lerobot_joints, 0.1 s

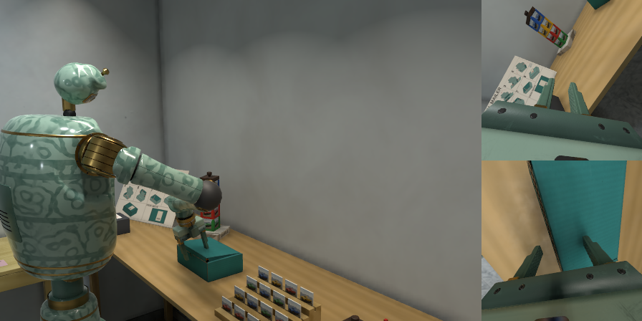R joints 68 25 -98 99 72 -88 24, 447 -88 846, 27 -2 -96, 96 -8 27, 79. L joints -9 79 -65 97 -85 -74 117, 294 424 863, 94 -29 -19, -28 -29 -92, 28. Torso joints 388. Base. Camera -447 -1381 1459, 65 74 -17, 75 -66 -1
{"right_j1.pos": 67.9, "right_j2.pos": 25.2, "right_j3.pos": -98.0, "right_j4.pos": 98.5, "right_j5.pos": 71.7, "right_j6.pos": -88.2, "right_j7.pos": 23.7, "right_grip.pos": 72, "left_j1.pos": -9.3, "left_j2.pos": 78.9, "left_j3.pos": -64.6, "left_j4.pos": 97.5, "left_j5.pos": -84.8, "left_j6.pos": -73.7, "left_j7.pos": 116.9, "left_grip.pos": 26, "t1.pos": 388.0, "forward.pos": 0.0, "left.pos": 0.0, "turn_left.pos": 0.0}

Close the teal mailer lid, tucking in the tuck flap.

{"right_j1.pos": 66.3, "right_j2.pos": 24.7, "right_j3.pos": -98.7, "right_j4.pos": 97.4, "right_j5.pos": 68.7, "right_j6.pos": -86.9, "right_j7.pos": 24.0, "right_grip.pos": 75, "left_j1.pos": -9.3, "left_j2.pos": 79.9, "left_j3.pos": -64.4, "left_j4.pos": 88.1, "left_j5.pos": -88.9, "left_j6.pos": -76.6, "left_j7.pos": 122.6, "left_grip.pos": 26, "t1.pos": 387.9, "forward.pos": 0.0, "left.pos": 0.0, "turn_left.pos": 0.0}
